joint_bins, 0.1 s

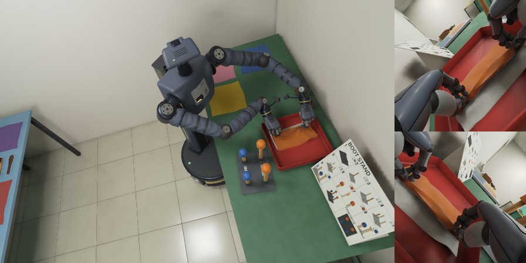R joints 63 -17 -95 64 17 -103 106, 532 132 41, 20 -17 -96, 88 -41 26, 0, tips 18 48 121, 23 61 125, 7 54 124, -10 43 56, -22 42 51. L joints 48 47 -54 69 103 -45 -59, 645 268 41, 20 -17 -96, -57 78 -26, 0, tips 17 -47 121, 25 -58 126, 6 -56 124, -10 -43 56, -22 -42 51. Torso joints 697. Base. Camera 882 -614 1489, -46 29 -84, 77 60 -21

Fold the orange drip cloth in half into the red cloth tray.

128 128 128 128 128 128 128 0 126 114 133 129 134 130 128 137 130 128 127 130 129 128 130 128 128 128 128 128 128 128 0 127 142 133 130 119 130 128 121 130 128 129 131 128 128 130 128 128 128 128
